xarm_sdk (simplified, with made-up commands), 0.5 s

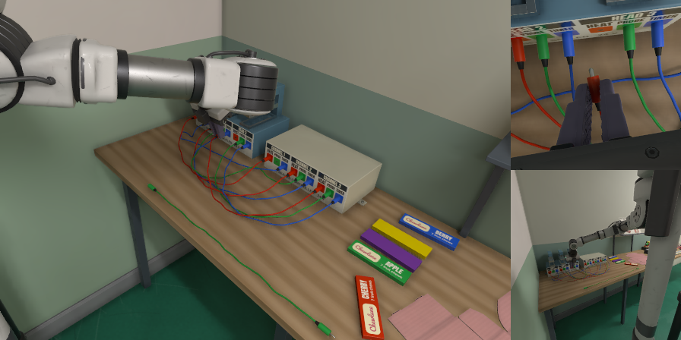R 782 179 81, 35 5 -94, 11 -99 -1, 10. Base. Camera 152 -550 631, 61 55 -58, 70 -71 6
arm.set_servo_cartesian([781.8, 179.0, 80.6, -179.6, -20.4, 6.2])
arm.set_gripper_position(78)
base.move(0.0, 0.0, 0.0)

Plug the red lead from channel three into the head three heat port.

arm.set_servo_cartesian([812.4, 170.0, 55.5, -180.0, -20.8, -0.2])
arm.set_gripper_position(0)
